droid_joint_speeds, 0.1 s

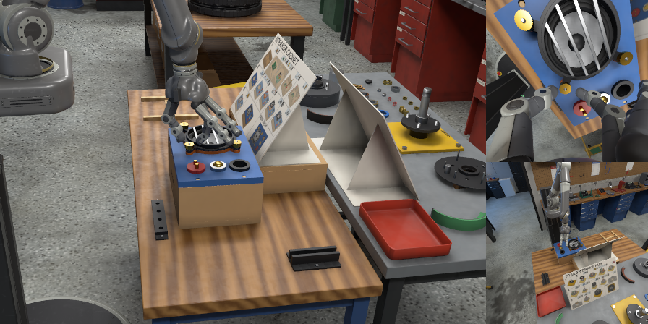R joints -26 30 -30 134 34 22 -8, 455 -22 998, 7 -4 -100, 82 -57 8, 32, tips 0 -29 176, 30 124 157, 0 27 178, -30 125 157. Torso joints 918. Base. Camera 168 -1448 1694, 26 84 -47, 96 -27 5

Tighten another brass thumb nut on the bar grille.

[0.27, -0.09, 0.28, 0.04, -0.16, -0.16, -0.61, 0.79, 0.000, 0.000, 0.000, 0.000, 0.000, 0.000, 0.000, 0.000, 0.000, 0.000, 0.000, 0.000, 0.000, 0.000, 0.000, 0.00]
